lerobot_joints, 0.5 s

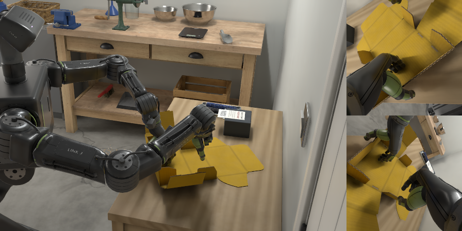R joints 79 26 -65 66 95 -74 -60, 603 -95 118, 23 -2 -97, 0 100 -3, 9, tips 15 29 123, 16 61 124, 6 44 73, -10 41 65, -21 39 59. L joints 87 24 -96 99 70 -75 78, 465 20 30, -33 -7 -94, -94 4 33, 70, tips 15 -2 124, 20 -88 125, 3 -86 124, -13 -84 122, -26 -83 111. Torso joints 341. Base. Camera 307 -1212 871, 15 87 -47, 99 -16 3
{"right_j1.pos": 78.7, "right_j2.pos": 26.3, "right_j3.pos": -64.6, "right_j4.pos": 65.9, "right_j5.pos": 94.8, "right_j6.pos": -73.9, "right_j7.pos": -60.2, "right_grip.pos": 9, "right_thumb_x.pos": 15.3, "right_thumb_y.pos": 28.7, "right_thumb_z.pos": 123.1, "right_index_x.pos": 16.4, "right_index_y.pos": 60.8, "right_index_z.pos": 123.5, "right_middle_x.pos": 6.2, "right_middle_y.pos": 43.6, "right_middle_z.pos": 73.0, "right_ring_x.pos": -9.8, "right_ring_y.pos": 40.6, "right_ring_z.pos": 65.0, "right_little_x.pos": -21.4, "right_little_y.pos": 39.2, "right_little_z.pos": 58.6, "left_j1.pos": 86.9, "left_j2.pos": 23.8, "left_j3.pos": -95.7, "left_j4.pos": 98.9, "left_j5.pos": 69.6, "left_j6.pos": -75.0, "left_j7.pos": 78.3, "left_grip.pos": 73, "left_thumb_x.pos": 15.4, "left_thumb_y.pos": -2.2, "left_thumb_z.pos": 124.0, "left_index_x.pos": 20.0, "left_index_y.pos": -88.2, "left_index_z.pos": 124.9, "left_middle_x.pos": 3.2, "left_middle_y.pos": -86.4, "left_middle_z.pos": 124.5, "left_ring_x.pos": -12.6, "left_ring_y.pos": -84.1, "left_ring_z.pos": 121.6, "left_little_x.pos": -26.5, "left_little_y.pos": -82.8, "left_little_z.pos": 110.9, "t1.pos": 341.1, "forward.pos": 0.0, "left.pos": 0.0, "turn_left.pos": 0.0}

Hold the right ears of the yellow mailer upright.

{"right_j1.pos": 77.4, "right_j2.pos": 25.3, "right_j3.pos": -65.5, "right_j4.pos": 65.5, "right_j5.pos": 91.6, "right_j6.pos": -71.4, "right_j7.pos": -61.3, "right_grip.pos": 19, "right_thumb_x.pos": 15.3, "right_thumb_y.pos": 23.7, "right_thumb_z.pos": 124.1, "right_index_x.pos": 15.4, "right_index_y.pos": 70.8, "right_index_z.pos": 125.5, "right_middle_x.pos": 6.2, "right_middle_y.pos": 43.6, "right_middle_z.pos": 74.0, "right_ring_x.pos": -9.9, "right_ring_y.pos": 40.6, "right_ring_z.pos": 66.0, "right_little_x.pos": -21.4, "right_little_y.pos": 39.3, "right_little_z.pos": 59.6, "left_j1.pos": 85.8, "left_j2.pos": 23.1, "left_j3.pos": -95.8, "left_j4.pos": 96.5, "left_j5.pos": 72.9, "left_j6.pos": -75.2, "left_j7.pos": 75.6, "left_grip.pos": 73, "left_thumb_x.pos": 15.4, "left_thumb_y.pos": -3.4, "left_thumb_z.pos": 124.2, "left_index_x.pos": 21.1, "left_index_y.pos": -88.3, "left_index_z.pos": 125.4, "left_middle_x.pos": 3.9, "left_middle_y.pos": -88.2, "left_middle_z.pos": 125.4, "left_ring_x.pos": -12.6, "left_ring_y.pos": -83.9, "left_ring_z.pos": 121.6, "left_little_x.pos": -27.8, "left_little_y.pos": -85.7, "left_little_z.pos": 109.6, "t1.pos": 341.0, "forward.pos": -0.1, "left.pos": 0.2, "turn_left.pos": 0.0}
